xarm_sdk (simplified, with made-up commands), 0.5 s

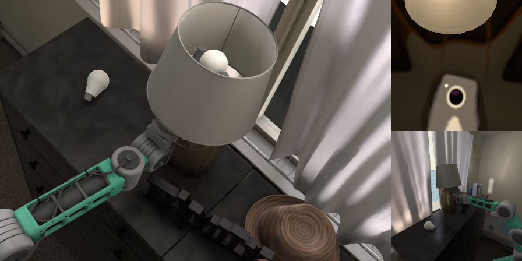R 478 -528 399, 38 -41 83, 84 53 -12, 66. Camera -160 -346 1271, 48 -15 -87, -2 -99 16
arm.set_servo_cartesian([478.2, -528.0, 399.1, -8.2, 33.1, -62.4])
arm.set_gripper_position(511)

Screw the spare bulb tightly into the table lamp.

arm.set_servo_cartesian([474.8, -531.0, 398.9, -8.4, 33.0, -30.4])
arm.set_gripper_position(434)
